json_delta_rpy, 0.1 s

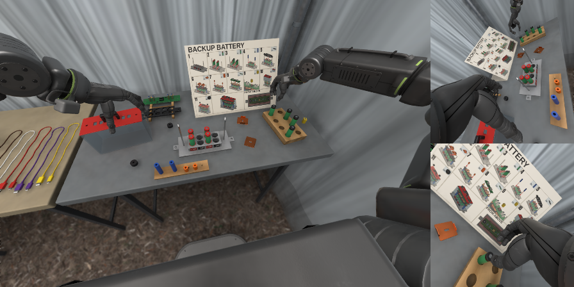R 603 -367 132, 0 0 -100, 100 6 0, 27, tips 13 19 104, 20 59 105, 5 59 105, -9 34 55, -18 33 50. L 463 159 227, 0 0 -100, -71 70 0, 81, tips 13 10 103, 18 -89 104, 3 -90 105, -11 -90 102, -24 -88 86. Base. Camera 126 -15 508, 59 -12 -80, -19 -98 0

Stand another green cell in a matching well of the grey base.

{"right": {"position": {"x": 0.6, "y": -1.5, "z": -4.7}, "rotation": {"roll": 0.0, "pitch": 0.2, "yaw": -0.4}}}
